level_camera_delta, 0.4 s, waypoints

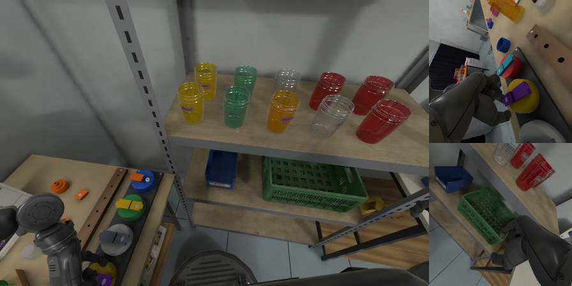R 504 444 120, 1 100 0, -11 0 99, 24, tips 15 19 124, 15 74 126, 6 43 74, -10 40 66, -22 39 60. L -291 554 26, 42 91 0, -1 0 100, 26, tips 16 -18 125, 15 -74 125, 6 -43 74, -10 -40 66, -22 -39 59. Base. Camera 1429, 0 76 65, 100 0 0

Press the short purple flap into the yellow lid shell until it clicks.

R500500501500500500501t500501500i500500501m500500501r500500501l501500500 L501509519500500500498t498498500i500500500m500500499r500500500l501500501 B500500500
